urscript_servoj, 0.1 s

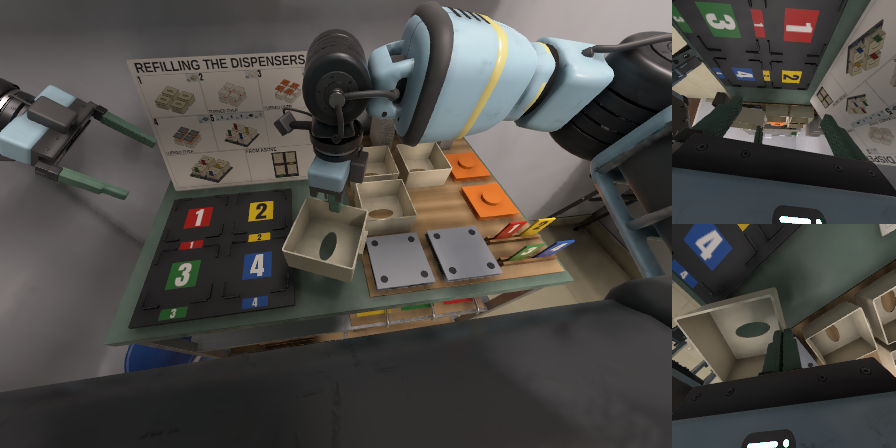R joints 124 22 -89 105 -83 92 17, 449 -47 987, 1 0 -100, 92 -40 1, 2. L joints 111 60 -71 85 122 -86 107, 540 298 1042, 0 -65 -76, 98 -13 11, 110. Torso joints 408. Base. Head -8 55. Camera 184 -10 1302, 57 -8 -82, -14 -99 0
servoj([2.1675, 0.3803, -1.5580, 1.8286, -1.4450, 1.5981, 0.2929]) # right
rq_move(251) # right
servoj([1.9321, 1.0467, -1.2385, 1.4805, 2.1311, -1.4940, 1.8674]) # left
rq_move(0) # left
set_torso([0.408])
set_base([0.000, 0.000, 0.0000])
set_head([-0.1377, 0.9584])

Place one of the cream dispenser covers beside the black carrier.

servoj([2.1720, 0.2666, -1.5706, 1.7891, -1.4438, 1.5775, 0.7647]) # right
rq_move(255) # right
set_base([0.000, 0.000, -0.0001])
